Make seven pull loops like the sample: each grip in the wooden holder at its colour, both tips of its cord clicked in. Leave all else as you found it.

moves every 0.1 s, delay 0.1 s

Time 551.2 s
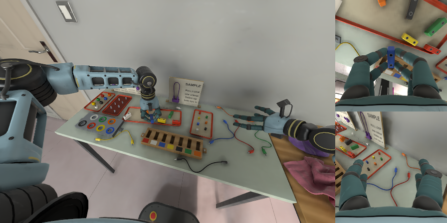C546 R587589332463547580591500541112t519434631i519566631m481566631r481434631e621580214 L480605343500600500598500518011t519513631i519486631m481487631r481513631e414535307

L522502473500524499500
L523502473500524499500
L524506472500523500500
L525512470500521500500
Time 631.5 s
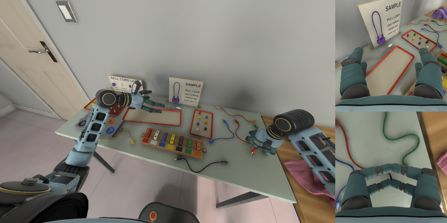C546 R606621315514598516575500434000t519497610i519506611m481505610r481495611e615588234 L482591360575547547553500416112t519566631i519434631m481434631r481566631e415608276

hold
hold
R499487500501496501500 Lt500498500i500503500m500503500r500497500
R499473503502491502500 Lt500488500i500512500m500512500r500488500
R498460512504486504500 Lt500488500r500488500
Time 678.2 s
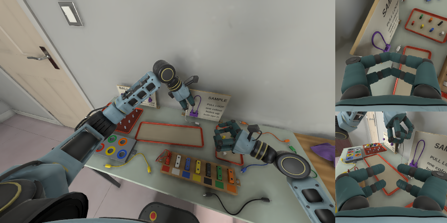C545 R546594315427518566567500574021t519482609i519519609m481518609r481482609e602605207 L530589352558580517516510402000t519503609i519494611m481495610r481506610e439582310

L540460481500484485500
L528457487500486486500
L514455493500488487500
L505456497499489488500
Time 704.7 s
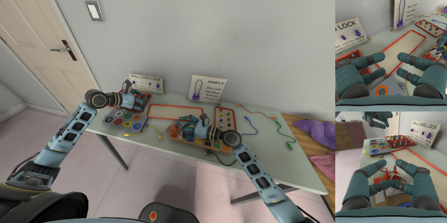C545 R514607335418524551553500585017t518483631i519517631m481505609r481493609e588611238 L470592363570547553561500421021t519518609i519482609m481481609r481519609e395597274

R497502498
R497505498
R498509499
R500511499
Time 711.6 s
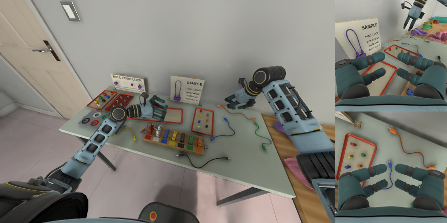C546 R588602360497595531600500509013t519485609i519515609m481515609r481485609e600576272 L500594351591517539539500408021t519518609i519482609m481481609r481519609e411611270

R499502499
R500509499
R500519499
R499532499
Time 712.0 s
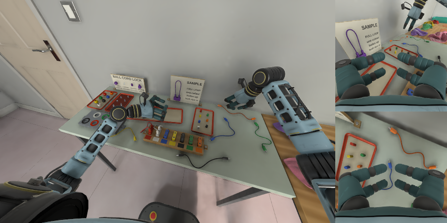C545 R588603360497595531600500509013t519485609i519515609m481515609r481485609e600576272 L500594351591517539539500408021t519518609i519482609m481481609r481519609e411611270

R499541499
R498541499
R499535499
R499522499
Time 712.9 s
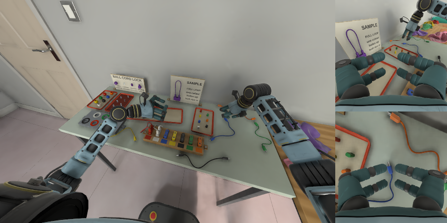C546 R588619360497595531600500509013t519485609i519515609m481515609r481485609e599583269 L500594351591517539539500408021t519518609i519482609m481481609r481519609e411611270

R500517500500499500500
R500524500
R500525500
R500522499500499500500
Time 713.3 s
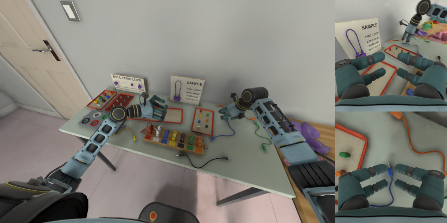C546 R588624360497595530600500510013t519485609i519515609m481515609r481485609e599585269 L500594351591517539539500408021t519518609i519482609m481481609r481519609e411611270

R500517499
hold
hold
R500503499m500500501
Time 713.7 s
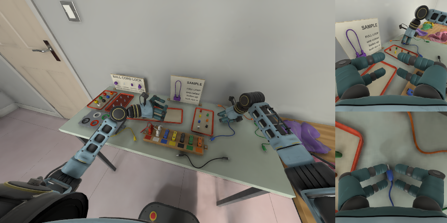C545 R588629360496595530599500511013t519485609i519515609m481515608r481485608e598587268 L500594351591517539539500408021t519518609i519482609m481481609r481519609e411611270

Rr500500501
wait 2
R500501499
R500500498m500500502
R500501497r500500502
R501503497
hold
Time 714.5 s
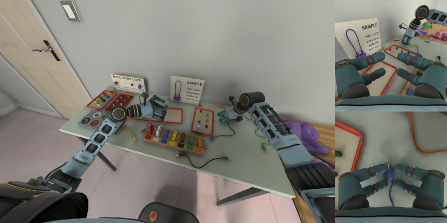C546 R588629360497595530599500511013t519485609i519515609m481514609r481486609e598587268 L500594351591517539539500408021t519518609i519482609m481481609r481519609e411611270

Rm500501501r500499501
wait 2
Rt500505500i500495500m500495500r500505500
hold
Rt500505500i500495500r500505500
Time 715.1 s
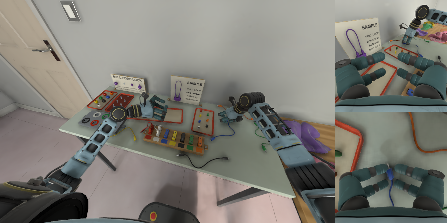C545 R588629360497595530599500511009t519488609i519513609m481512609r481488609e598587268 L500594351591517539539500408021t519518609i519482609m481481609r481519609e411611270

Rt500505500i500495500m500496501r500504501
Rt500505500i500495500m500496501r500504501
Rt500505500i500495500m500496501r500504501
R500500499t500505500i500495500m500496501r500504501
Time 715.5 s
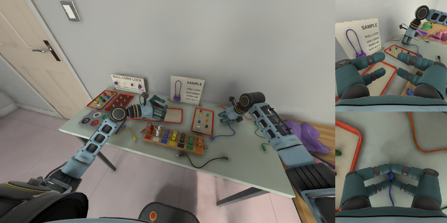C545 R588629360497595530599500511000t519494609i519507610m481507609r481493609e598587268 L500594351591517539539500408021t519518609i519482609m481481609r481519609e411611270

R500496499t500506499i500494499m500495500r500505500
R500487499501500500500i500493499m500495500r500505500
R500476500502499500500t500502498i500497497m500498498r500502498
R498463498503497501500t500506495i500491493m500492494r500508494e509488500
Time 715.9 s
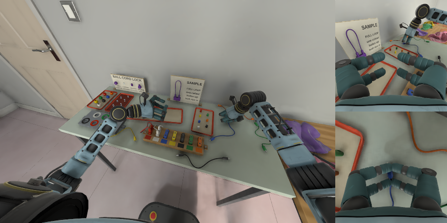C546 R588627360496595531599500511000t519495611i519507612m481507612r481493612e598586267 L500594351591517539539500408021t519518609i519482609m481481609r481519609e411611270

R495454496504495502500t500510491i500484486m500486487r500514487
R489450489505494504500t500514486i500479479m500480480r500520480
R480451481505493504500t500515486i500479477m500480479r500520479
R472454473506492505500t500514487i500479478
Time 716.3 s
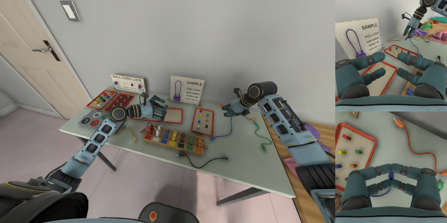C546 R586612358493593535599502516000t519497609i519506611m481505610r481494610e602583267 L500594351591517539539500408021t519518609i519482609m481481609r481519609e411611270

R466458467506492504500
R463461464506492505500
R461462462506492504500
R460462462506491505500
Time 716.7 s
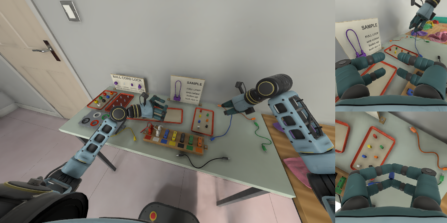C545 R575598348485590541597505524000t519497609i519506611m481505610r481494610e606583262 L500594351591517539539500408021t519518609i519482609m481481609r481519609e411611270

R461462461507492504500e507499492
R462462463507492504500e505497496
R464461465507492504500m500481480
R470460471506492504500
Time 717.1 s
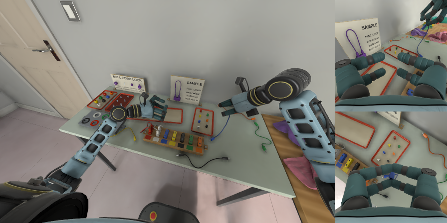C545 R562585336478586547594506533000t519497609i519506611m481505610r481494610e608584259 L500594351591517539539500408021t519518609i519482609m481481609r481519609e411611270

R480458480506493504500
R488458488505494503500e506478507
R494459494505495503500e506476507
R496461498505495502500e504477508
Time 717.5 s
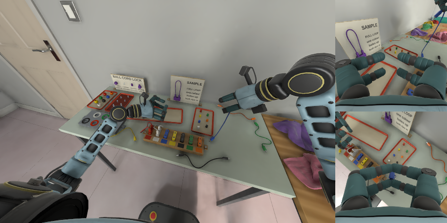C545 R556571330471581551591507541000t519497609i519506611m481505610r481494610e609580261 L500594351591517539539500408021t519518609i519482609m481481609r481519609e411611270

R495462501506495503500
R492464504506495503500
R487467507506495502500
R482471510506495502500
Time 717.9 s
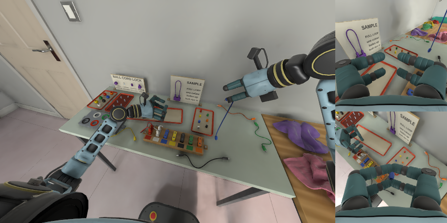C545 R554559331466577554588507546000t519497609i519506611m481505610r481494610e609573264 L500594351591517539539500408021t519518609i519482609m481481609r481519609e411611270

R477475514506495502500
R471479517507495502500 L503501497500502499500
R467483521507495502500 L509503495501505498500
R463487523507495502500 L517505490501509496500
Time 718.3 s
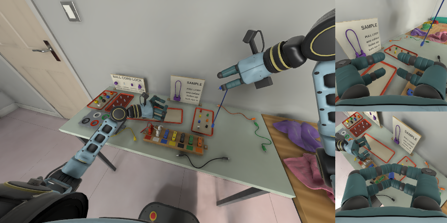C545 R546550336461573557585505552000t519497609i519506611m481505610r481494610e604569271 L500594351591517538538500408021t519518609i519482609m481481609r481519609e411611270

R462490525507496502500 L526507486502513493500
R463494524507496502500 L533508484502515491500
R466497522508496502500 L538508486503514491500
R471499518508496502500 L538506490502511493500
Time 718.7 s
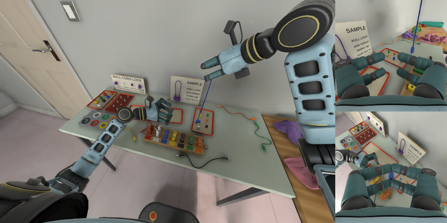C546 R534547344457568559583503556000t519497609i519506611m481505610r481494610e597566278 L509596347596509525525499403021t519518609i519482609m481481609r481519609e417613271

R476500515508496503500 L535504495502507495500
R481500511506497502500 L531502499
R486500508 L527501502
R490500505502499501500 L523501503
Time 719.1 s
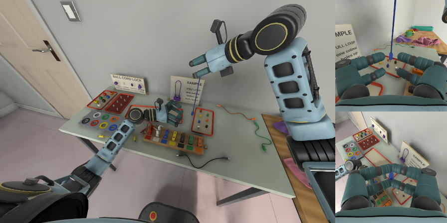C546 R526546350453563562580500560000t519497609i519506611m481505610r481494610e592567280 L521597345598503517517500402021t519518609i519482609m481481609r481519609e425615273

L519500503
L513501501
L507500500
hold
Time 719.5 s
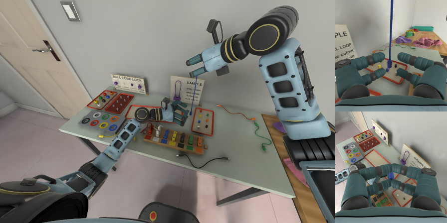C546 R524546351452562563580500560000t519497609i519506611m481505610r481494610e590567281 L527597346598503517517500401021t519518609i519482609m481481609r481519609e430615276

hold
hold
hold
hold
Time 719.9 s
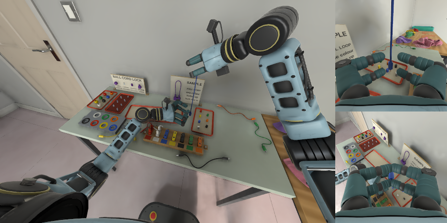C546 R524546351452562563580500560000t519497609i519506611m481505610r481494610e590567281 L527597346598503517517500402021t519518609i519482609m481481609r481519609e430615276

hold
hold
hold
hold
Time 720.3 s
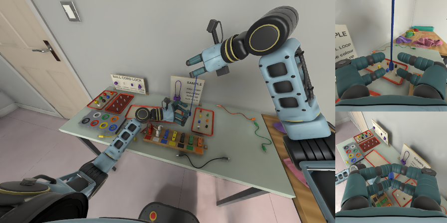C546 R524546351452562563580500560000t519497609i519506611m481505610r481494610e590567281 L527597346598503517517500402021t519518609i519482609m481481609r481519609e430615276

hold
hold
hold
L504498500
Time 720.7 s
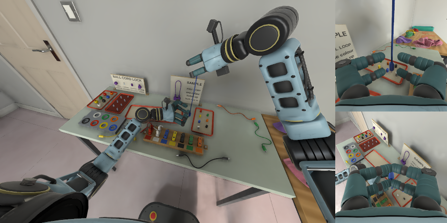C546 R524546351452562563580500560000t519497609i519506611m481505610r481494610e590567281 L527597346598503517517500402021t519518609i519482609m481481609r481519609e430615276

L508495500
L512493501
L513492501
L512492501
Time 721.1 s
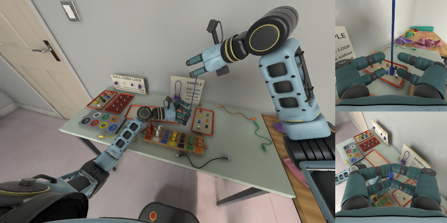C546 R524546351452562563580500560000t519497609i519506611m481505610r481494610e590567281 L529595347598503517517500402021t519518609i519482609m481481609r481519609e432615278

L510494500
L506496500
hold
hold
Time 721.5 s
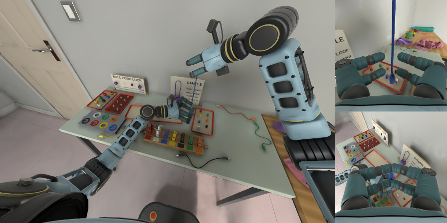C546 R524546351452562563580500560000t519497609i519506611m481505610r481494610e590567281 L533593347598503517517500402021t519518609i519482609m481481609r481519609e434614280

hold
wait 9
L499500498
L498500497
L498500496
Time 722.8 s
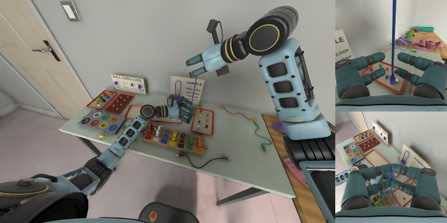C546 R524546351452562563580500560000t519497609i519506611m481505610r481494610e590567281 L533593347598503517517500402021t519518609i519482609m481481609r481519609e434614280

L498500496
hold
hold
hold
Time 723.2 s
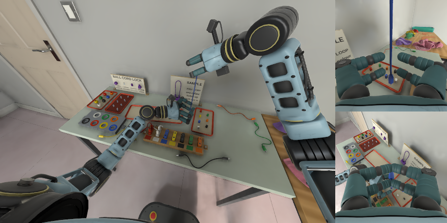C546 R524546351452562563580500560000t519497609i519506611m481505610r481494610e590567281 L532593346598503517517500402021t519518609i519482609m481481609r481519609e433615279

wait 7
Lt500495500i500505500m500505500r500495500
hold
Lt500495500i500505500m500505500r500495500
Lt500495500i500505500m500505500r500495500
Lt500495500i500505500m500505500r500495500
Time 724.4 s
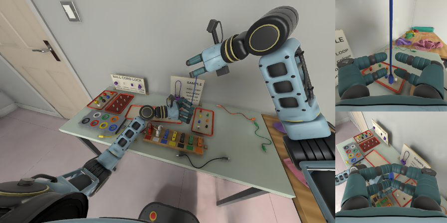C546 R524546351452562563580500560000t519497609i519506611m481505610r481494610e590567281 L532593346598503517517500402012t519514609i519486609m481485609r481515609e433615279

Lt500495500i500505500m500505500r500495500
Lt500495500i500505500m500505500r500495500
Lt500495500i500505500m500505500r500495500
R502503498501499501500 L497499500t500495500i500505500m500505500r500495500
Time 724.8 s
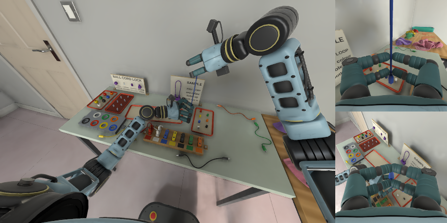C546 R524546351452562563580500560000t519497609i519506611m481505610r481494610e590567281 L532593346598503517517500402001t519508609i519491609m481491609r481509609e433615279

R507509496502498502500 L493496502t500499499i500501499m500506499r500494499
R513517494504496505500 L487492504t500494495i500509493m500508494r500492494
R519526491507494507500 L482487506t500489490i500516486m500515486r500484486
R521533490508493510500 L480483506t500485486i500521479m500521478r500479478
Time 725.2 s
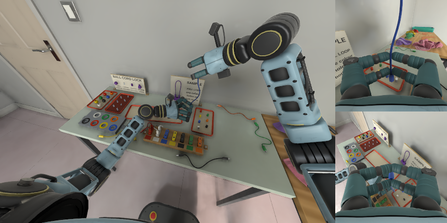C546 R526548350450559563579501562000t519497609i519506611m481505610r481494610e592570279 L530592347598503517517500402000t519507611i519491610m481492611r481508611e432614280

R520537490509492511500 L480481506
R517538491510492511500 L483480505m500520480r500480480
R513538492510492511500e515540458 L487480505t500488490i500518483
R509538493511492511500 L491480504t500489491i500517484
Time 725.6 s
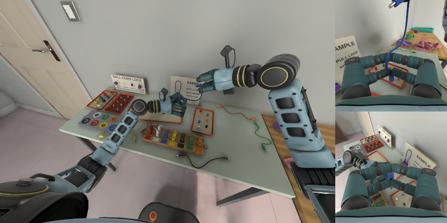C545 R532559347438546563573503569000t519497609i519506611m481505610r481494610e599585267 L524586349598503517517500402000t519504607i519495607m481493610r481507610e429612281

R505538494511493512500 L496480502
R501538495511493512500 L500481501
R497538497511494512500 L504480500
R493538498512494511500 L507481499
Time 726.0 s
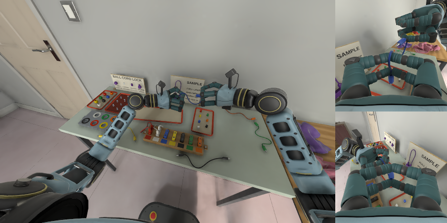C546 R534571345428530562566504575000t519497609i519506611m481505610r481494610e601597254 L522579351598503517517500402000t519504607i519495608m481493610r481507610e428610285

R489539499512495511500 L512480498
R487536500511496510500 L514482496
R487531501509497509500 L514485496
R489522501507498507500 L511489496
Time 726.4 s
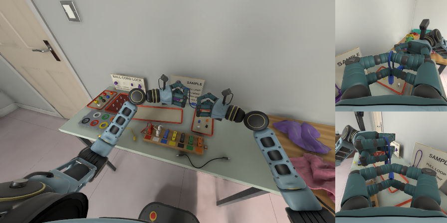C545 R531582345421512560561501580000t519497609i519506611m481505610r481494610e596607246 L525573350598503517517500401000t519504607i519495608m481493610r481507610e430608288

R493513500
hold
R499502499
hold
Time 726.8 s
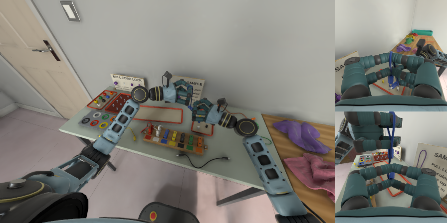C546 R528588345419503559559500581000t519497609i519506611m481505610r481494610e591611243 L528570350598503517517500401000t519504607i519495608m481493610r481507610e431607290

hold
hold
hold
hold
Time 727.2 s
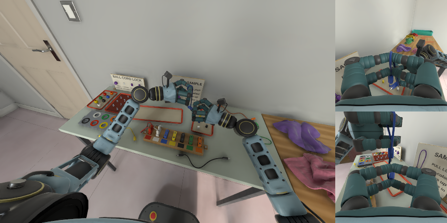C545 R528588345419503559559500581000t519497609i519506611m481505610r481494610e591611243 L528570350598503517517500402000t519504607i519495608m481493610r481507610e431607290

hold
R499500498
hold
hold
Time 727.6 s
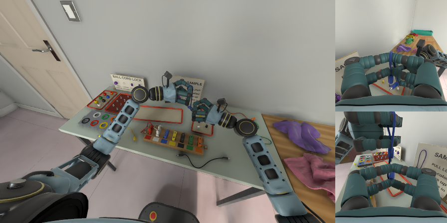C545 R528588345419503559559500581000t519497609i519506611m481505610r481494610e591611243 L528570350598503517517500402000t519504607i519495608m481493610r481507610e431607290

hold
hold
hold
hold
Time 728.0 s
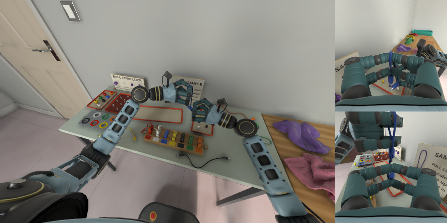C545 R528588345419503559559500581000t519497609i519506611m481505610r481494610e591611243 L528570350598503517517500402000t519504607i519495608m481493610r481507610e431607290

Rt500508491i500485484m500486485r500514485
Rt500496497i500499493m500500494r500501494
Rt500489499i500511498m500511499r500489499
Rt500488501i500513500m500513500r500487500
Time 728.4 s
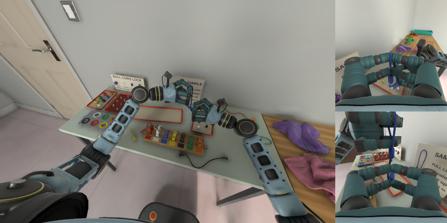C545 R528588345419503559559500581000t519494607i519506608m481507608r481494608e591611243 L528570350598503517517500402000t519504607i519495608m481493610r481507610e431607290

Rt500489502m500514501r500486501
Rm500507501r500493501
Rm500502500r500498500
R500501500
